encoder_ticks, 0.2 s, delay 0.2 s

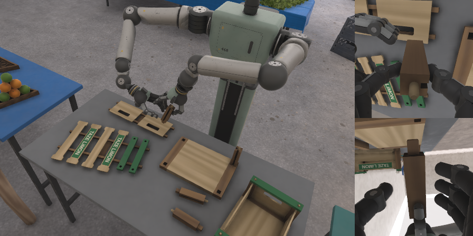R joints 84 76 -118 103 -20 50 -49, 441 -234 967, 1 92 -39, -100 1 0, 53, tips 0 -36 144, 23 34 147, 0 34 147, -23 34 146. L joints 97 1 -99 96 -61 5 93, 439 -175 1004, -2 -34 -94, 5 94 -34, 24, tips 0 22 144, 23 -76 146, 0 -20 146, -23 -77 146. Torso joints 788. Base. Camera 1241 265 1827, -65 -32 -69, -49 87 6
3004,2912,707,3219,1821,2615,1486,53,0,-36,144,23,34,147,0,34,147,-23,34,146,3149,2065,924,3136,1360,2103,3105,24,0,22,144,23,-76,146,0,-20,146,-23,-77,146,788,0,0,2048

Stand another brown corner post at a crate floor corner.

3155,2916,750,3243,1594,2556,1497,54,0,-37,144,23,35,146,0,35,147,-23,35,147,3176,2028,864,3140,1245,2126,3156,9,0,6,138,23,-81,143,0,4,136,-23,-77,145,788,0,0,2048
